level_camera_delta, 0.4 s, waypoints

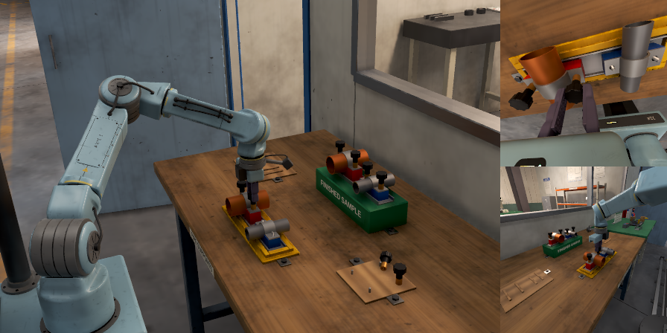R -26 676 1316, 0 100 0, 34 0 -94, 24. Base. Camera 774, -2 41 91, 100 6 0

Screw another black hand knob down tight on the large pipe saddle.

R491496500500584500490 B500500500
